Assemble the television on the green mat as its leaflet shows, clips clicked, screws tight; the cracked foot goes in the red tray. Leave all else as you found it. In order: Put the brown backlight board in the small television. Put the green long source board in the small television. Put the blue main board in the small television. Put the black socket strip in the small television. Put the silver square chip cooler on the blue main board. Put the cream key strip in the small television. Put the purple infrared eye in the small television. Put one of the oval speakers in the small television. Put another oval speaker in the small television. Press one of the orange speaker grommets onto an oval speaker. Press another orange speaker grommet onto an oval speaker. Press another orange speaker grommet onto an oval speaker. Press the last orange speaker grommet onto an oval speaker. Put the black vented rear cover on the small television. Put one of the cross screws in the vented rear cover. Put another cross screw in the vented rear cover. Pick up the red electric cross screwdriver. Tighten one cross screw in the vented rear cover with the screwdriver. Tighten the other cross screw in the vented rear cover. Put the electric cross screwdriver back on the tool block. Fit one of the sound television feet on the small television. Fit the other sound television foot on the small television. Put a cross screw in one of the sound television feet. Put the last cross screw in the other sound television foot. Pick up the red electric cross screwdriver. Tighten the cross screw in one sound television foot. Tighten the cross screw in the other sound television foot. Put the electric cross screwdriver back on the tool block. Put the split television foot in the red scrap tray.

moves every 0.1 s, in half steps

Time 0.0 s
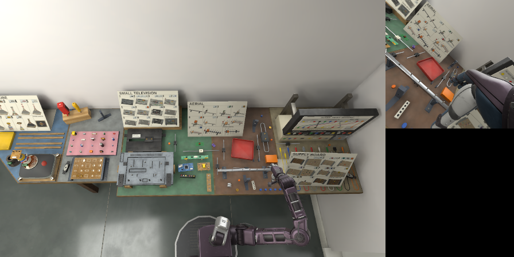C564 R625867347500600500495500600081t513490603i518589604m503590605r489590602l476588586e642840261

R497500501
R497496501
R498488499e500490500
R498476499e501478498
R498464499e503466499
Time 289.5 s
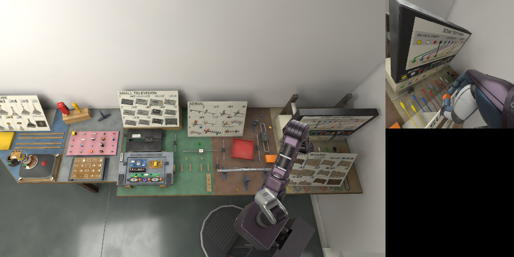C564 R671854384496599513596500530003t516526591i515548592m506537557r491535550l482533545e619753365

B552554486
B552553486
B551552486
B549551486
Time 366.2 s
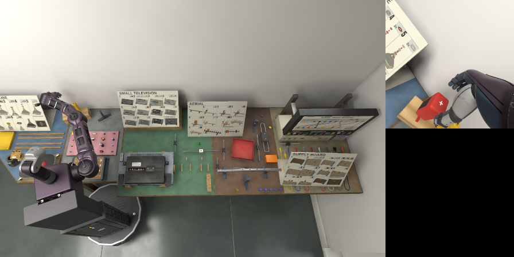C564 R269867473500600500470500595066t512500604i517578606m503578605r489580602l477580590e335823415

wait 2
R500506496
R501516494
R501534494501500498500
R500550496
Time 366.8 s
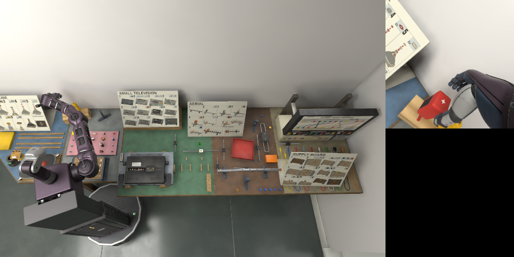C564 R269870472500600500470500595066t512500604i517578606m503578605r489580602l477580590e336825416

R499558497
R499556497
R499542497
R499528497
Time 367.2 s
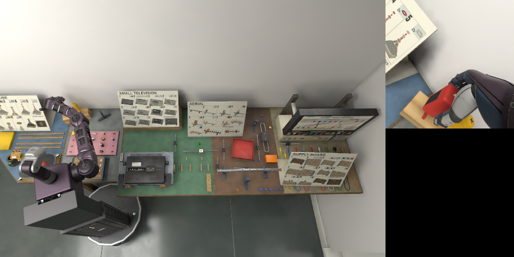C564 R269881472500600500470500595066t512500604i517578606m503578605r489580602l477580590e335831416

R499512497
hold
hold
hold
Rt500506500i500496500m500495500r500496500l500496502
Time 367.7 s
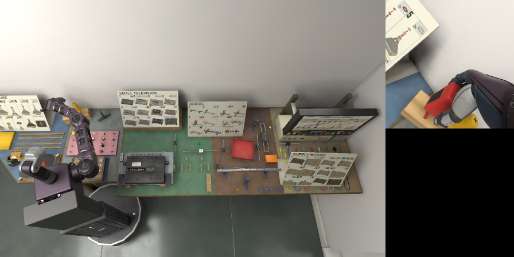C564 R269882472500600500470500595066t512500604i517578606m503578605r489580602l477580590e335832415

hold
Rt500506500i500496500m500495500r500496500l500496501
Rt500505500i500496500m500495500r500496500l500494501
Rt500505500i500496500m500495500r500496500l500494500
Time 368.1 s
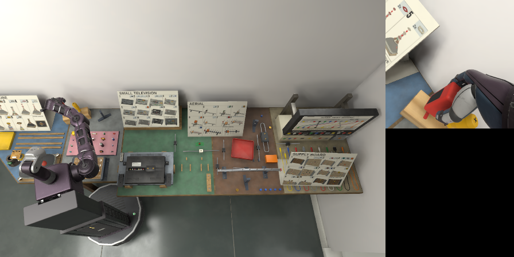C564 R269882472500600500470500595052t513507604i517572606m503571605r489574602l477572592e335832415

Rt500505500i500496500m500495500r500496500l500495500
Rt500505500i500496500m500495500r500495500l500496500
Rt500504500i501496500m500495500r500495500l500495500
Rt500504500i501496500m500495500r500495500l500495500
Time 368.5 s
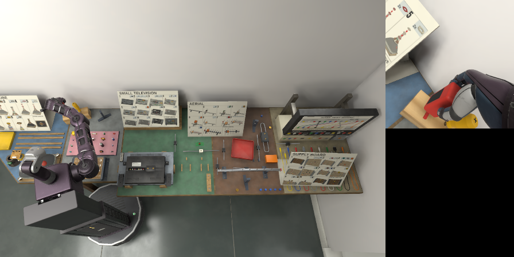C564 R269882472500600500470500595042t513513604i518568606m503566605r489568602l477566592e335832415

Rt500504500i500495500m500500499r500495500l500495500
Rt500499500i500495500m500501500r500495500l500495500
Ri500499500m500499500r500494500l500498500
Rt501513498i500493499m500495500r500498499l500499500
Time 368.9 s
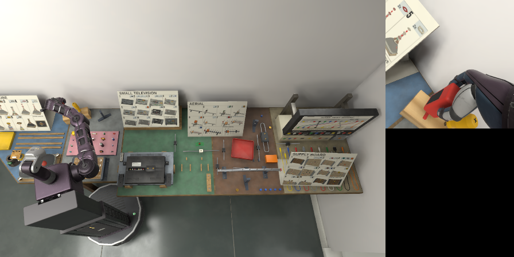C564 R269882472500600500470500595041t513512604i518565606m503566605r489564603l477561592e335832415

Rt502528493i499487497m500491498r500497499
Rt503537487i499482495m500490497r501495499
Rt503535488r501495499
R499492497t503535487i500480495m501489497l500498500
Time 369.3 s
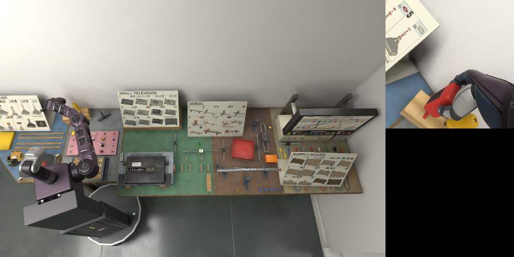C564 R269882472500600500470500595036t513516604i517564605m503564605r490564602l477561592e335832415

R499482497502498501500m501488497
R499462497
R499438497t502534487e504464500
R499418497e503454499
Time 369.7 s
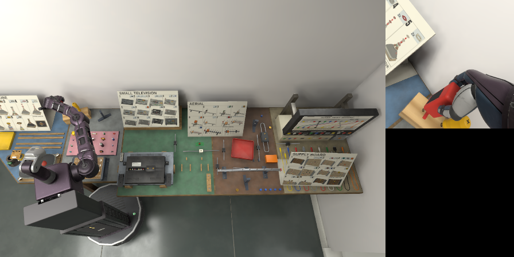C564 R269875472500600501469499595036t514516604i518564605m504564605r490564602l477559592e336828416

R498406495e500448496
R496406487e500452496
R492410476500496500500e505450494
R489424460500494500500
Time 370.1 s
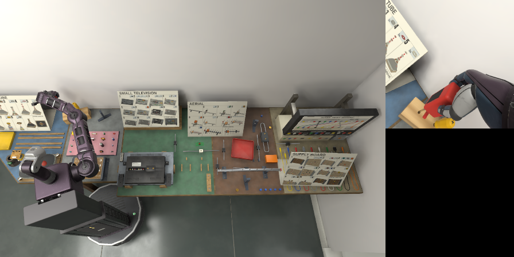C564 R268858469499600501468499595036t514516604i518564605m504564605r490564602l477559592e337819415

R484440444500490500500t501534488
R479458433500488500500e513468498
R476474424498486499500e510462494
R476486420498486499500e507468495
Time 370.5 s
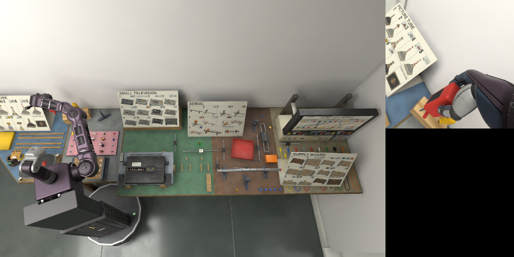C564 R264851457500600501461499592036t514516604i518564605m504564605r490564602l477559592e339811415

R473492414498484499500e502466492
R470496406498484499500e497468489
R466496392498482499500e491470486
R464496382498480499500t500534487e485474485
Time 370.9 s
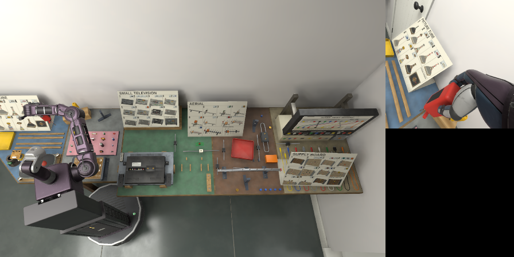C564 R259850441500600500452500588036t514516604i518564605m504564605r490564602l477559592e339805413

R464496380498478499500e477464479
R464498380498478499500e471462474
R463498381498478499500
R465498389498480499500
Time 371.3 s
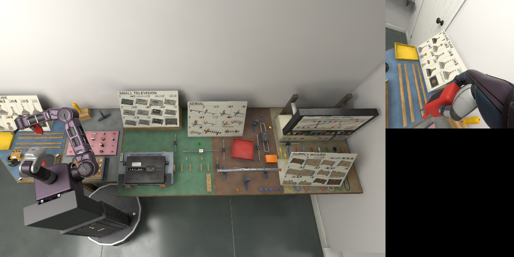C564 R252851418501600499440501580036t513516604i518564605m504564605r490564602l477559592e334799409

R469496403498482499500
R479498424498486499500
R486496445498490499500
R493496469
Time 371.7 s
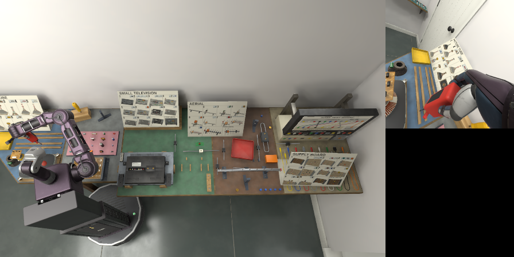C564 R247850402501600498432502573036t513516604i518564605m504564605r490564602l477559592e328798405

R496496487
hold
hold
hold
hold
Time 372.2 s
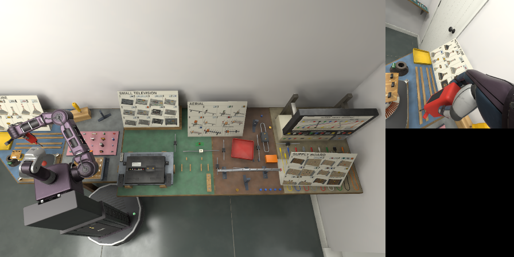C564 R247850402501600498432502573036t513516604i518564605m504564605r490564602l477559592e327798405

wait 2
B499498499
B495494497
B490487493
B484479489
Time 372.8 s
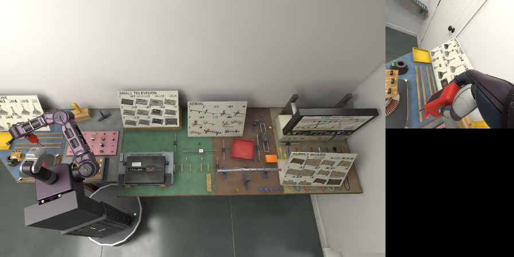C564 R250851402502600498432503574036t513516604i518564605m504564605r490564602l477559592e331798404

B479471486
B475465483
B470460480
B466455478
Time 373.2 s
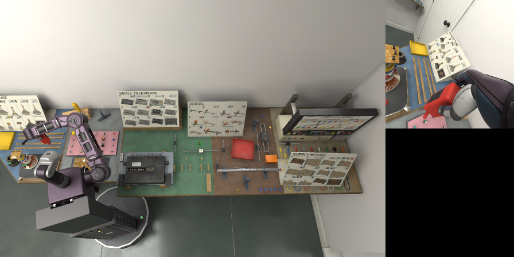C564 R268850401501600498435502576036t513516604i518564605m504564605r490564602l477559592e353798399

B463451475
R505496496 B461448473
B458445472
B457444472
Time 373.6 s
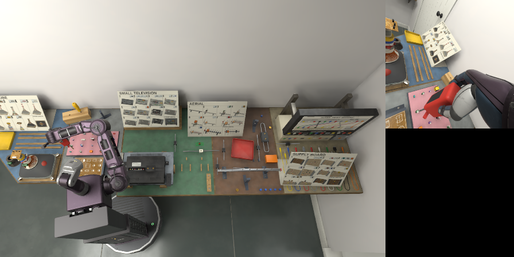C564 R305850396501600498442502581036t513516604i518564605m504564605r490564602l477559592e386798389

B457443471
B457443471
B457444472
B459446473
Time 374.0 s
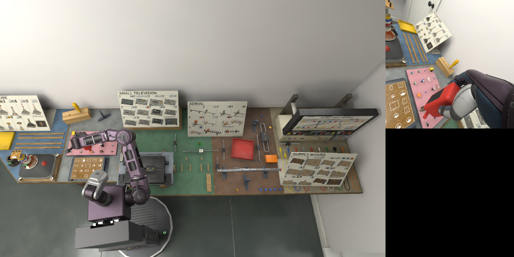C564 R341850389501600498449502586036t513516604i518564605m504564605r490564602l477559592e421798375

B462449474
B465454477
B468458479
B473464482
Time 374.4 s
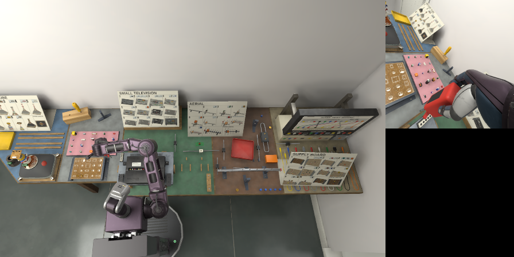C564 R371850380501600498455502589036t513516604i518564605m504564605r490564602l477559592e449798361

B478470485
B483477488
B488484491
B493491495
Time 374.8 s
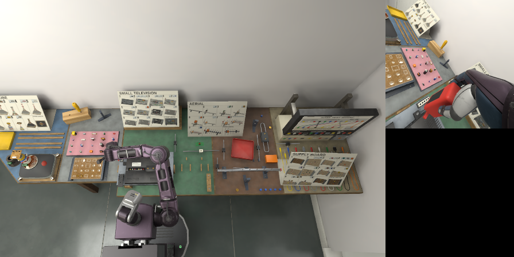C564 R386850375500600498459502591036t513516604i518564605m504564605r490564602l477559592e463798353

hold
hold
hold
hold
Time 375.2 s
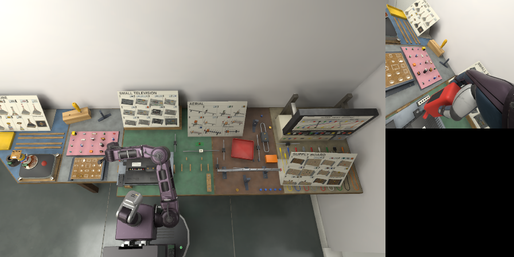C564 R386851375501600498459502591036t513516604i518564605m504564605r490564602l477559592e464798352

hold
R501502498503502499500
R497510501
R496520503503502499500
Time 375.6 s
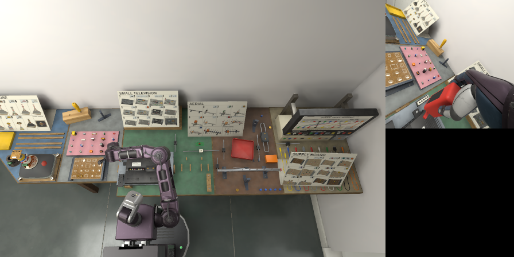C564 R387851375501600499460502592036t513516604i518564605m504564605r490564602l477559592e464798352

R497526501e495524509
R499530497e498532512
R500528496e500536513
R499518497e501520507
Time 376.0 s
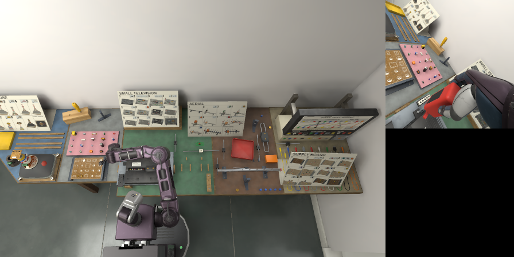C564 R386857376501600499460501592036t513516604i518564605m504564605r490564602l477559592e463804354

hold
hold
R500496496
hold
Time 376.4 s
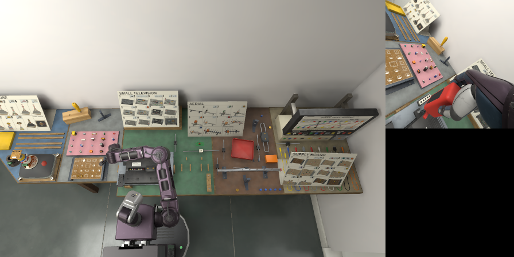C564 R386858376501600499460501592036t513516604i518564605m504564605r490564602l477559592e463805354

hold
hold
R501500498
R503504499i500480495m500488496r499496499
R504506497
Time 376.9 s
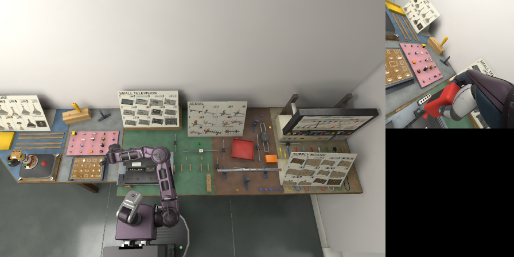C564 R387859376501600499460501592036t513516604i518564605m503564605r489564602l477559592e464805355

R502504496
R501502498
R499502497
R499502497
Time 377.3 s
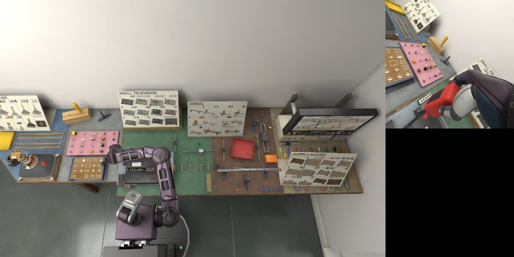C564 R387860376501600499460501592036t512516604i519564605m503564605r489565602l477559592e464806355

R499504497
hold
R501502498
R499500497
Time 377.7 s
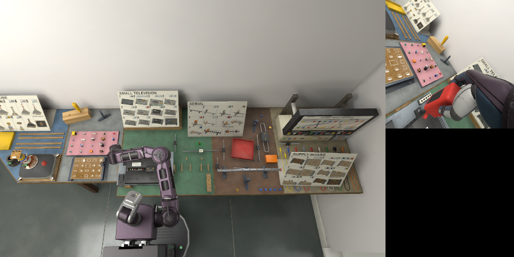C564 R387861376501600499460501592036t512516604i519564605m503564605r489565602l477559592e464806355

R499502497
hold
R499502497
hold
R501502498
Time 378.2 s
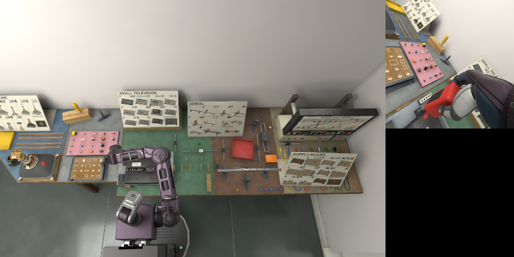C564 R387862376501600499460501592036t512516604i519564605m503564605r489565602l477559592e464807355

R499498497
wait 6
R501502498
R501506498
R501508498
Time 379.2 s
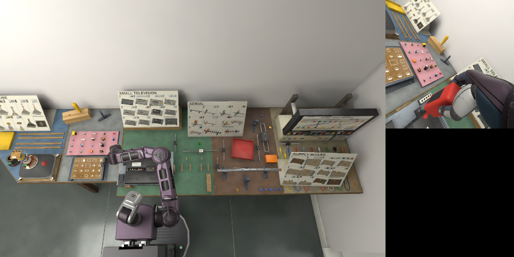C564 R387862376501600500460501592036t512516604i519564605m503564605r489565602l477559592e464807355

hold
R498508499t503534487r501495500
R498510499
hold
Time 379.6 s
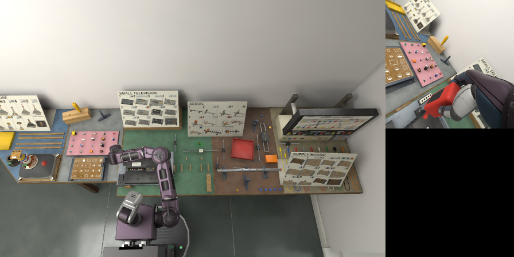C564 R387862375501600500460501592036t512516604i519564605m503564605r489564602l477559592e464807355

hold
hold
hold
R500510500
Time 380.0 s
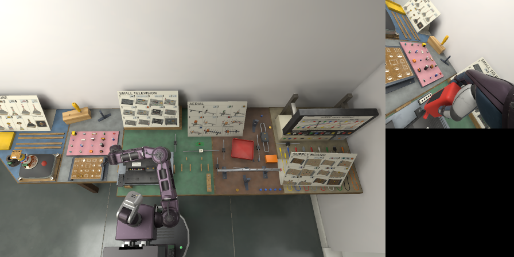C564 R387862375501600500460501592036t512516604i519564605m503564605r489564602l477559592e464807355

hold
hold
hold
hold
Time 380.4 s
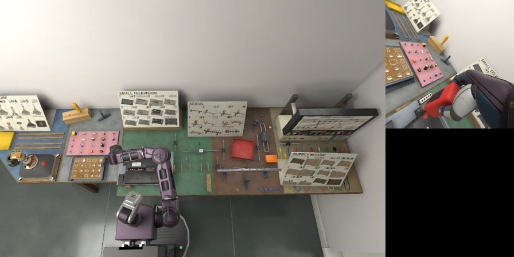C564 R387862376501600500460501592036t512516604i519564605m503564605r489564602l477559592e464807355

R498510499
hold
hold
hold
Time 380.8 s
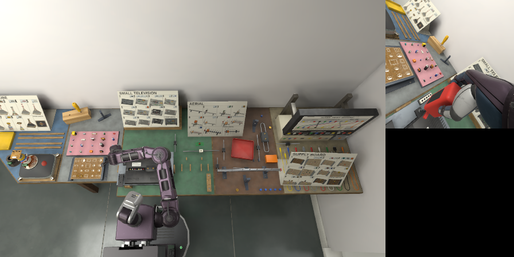C564 R387862376501600500460501592036t512516604i519564605m503564605r489564602l477559592e464807355

hold
hold
hold
R498510499
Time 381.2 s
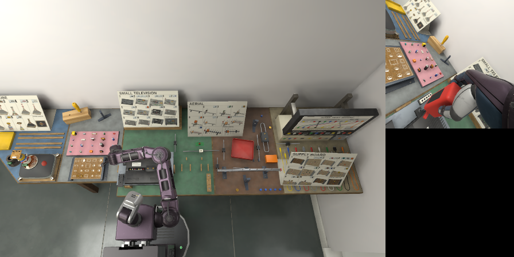C564 R387863376501600500460501592036t512516604i519564605m503564605r489564602l477559592e464807355

hold
hold
hold
hold
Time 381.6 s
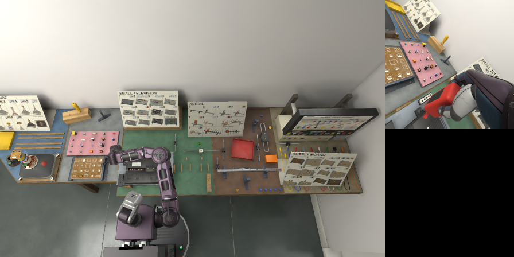C564 R387863376501600500460501592036t512516604i519564605m503564605r489564602l477559592e464807355

R501510498
hold
hold
hold
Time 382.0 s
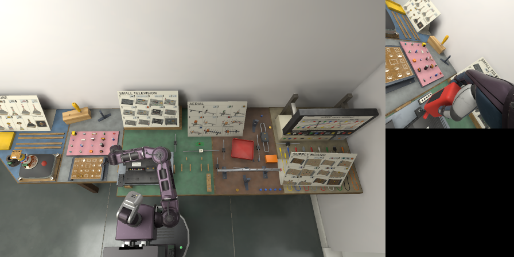C564 R387863375501600500460500592036t512516604i519564605m503564605r489564602l477559592e464807355

hold
R498510499
hold
hold
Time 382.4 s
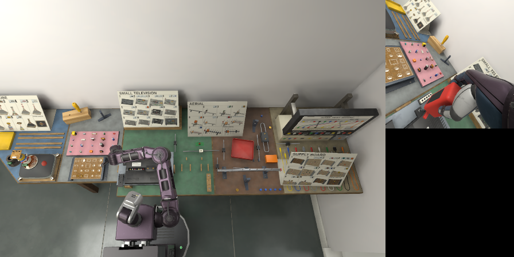C564 R387863375501600500460500592036t512516604i519564605m503564605r489564602l477559592e464808355

Rt504535487i498480495
hold
R498510499
hold
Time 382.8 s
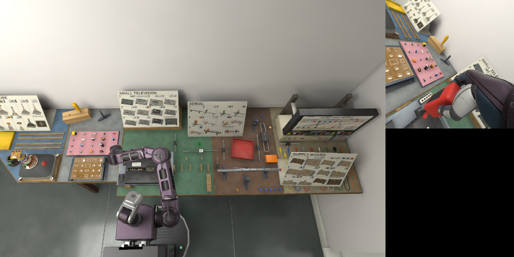C564 R387863375501600500460501592036t514516604i517564605m503564605r489564602l477559592e464808355

hold
hold
R500510500
hold
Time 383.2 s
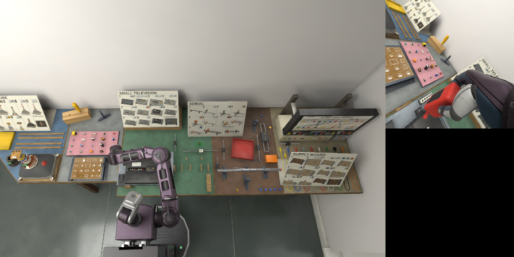C564 R387863375501600500460501592036t513515604i517564605m503564605r489564602l477559592e464808355

hold
hold
hold
R500510500
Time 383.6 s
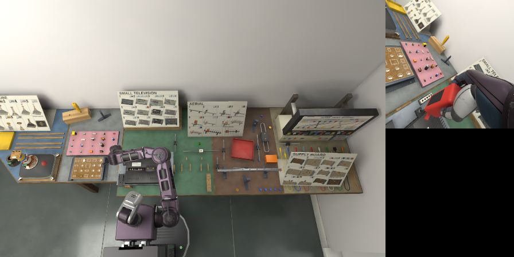C564 R387863375501600500459500591036t507515604i517563605m504565605r489566603l477559592e464808355

Ri500483496r501493499
hold
R502510501t515536488i499486497r501493499
R502510501t520537488
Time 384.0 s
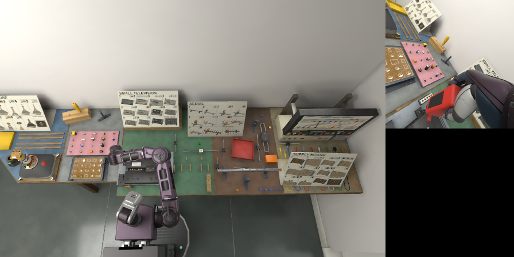C564 R387863375501600500459500591035t504515603i519561605m505565605r490567603l477559592e464808355

hold
hold
Rt515537486i498484496r500493499
hold
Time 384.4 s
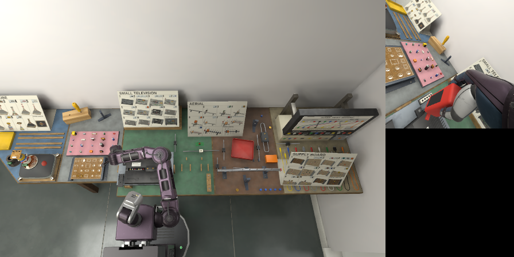C564 R387863375501600500459500591036t507514604i519562605m504565605r490566603l477559592e464808355

hold
Rt518537486
hold
Rt520538485i498485496m498487497r500493499
hold
hold
R500512500
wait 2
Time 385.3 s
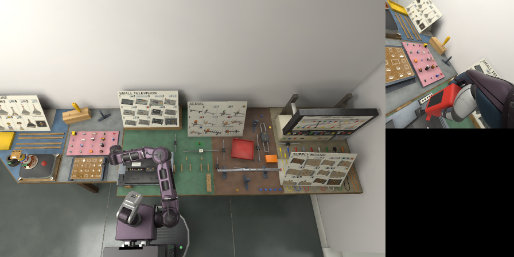C564 R387863375501600500458500591036t506515604i518561605m504565605r489567603l477559592e464808355

R500510500
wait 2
R500508500
R500506500
R500504500498498499500e504512505
R500502500498488499500e512516506
R502500501500482500500
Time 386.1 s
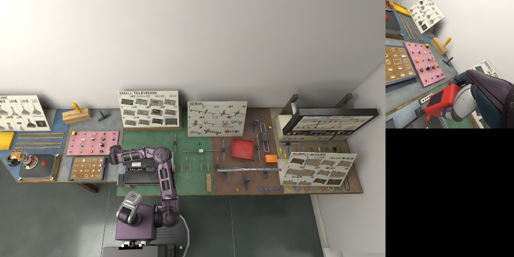C564 R387863375501600500455501589036t507514604i518561605m504565605r489567603l477559592e465809356

R501498498500480500500t519538485i498484496r500494499
R501498498500478500500
R499496497500478500500
R499494497500478500500
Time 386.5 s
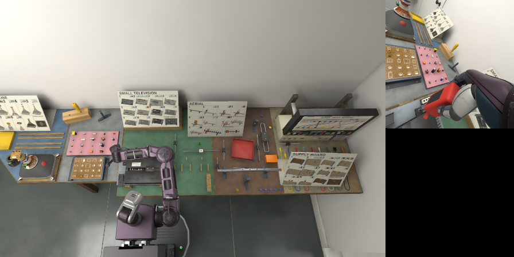C564 R387863376501600500439501580036t514515604i518563605m503564605r489564602l477559592e469811357

R499494497500480500500t513537485i499481495m499488497r501495499e513514505
R499492497500482500500
R499492497500482500500t509536486m500489497
R499492497500480500500
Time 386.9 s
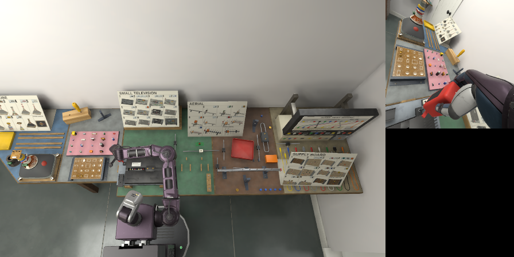C564 R388863376501600500428501569035t520516605i517564606m502563605r489562602l477559592e472813358

R499490497500482500500t505535486i499479494r500496499
R498490495500484500500t503534487
R500488496500488500500t501534487
R500488496500490500500t499534487r501498500
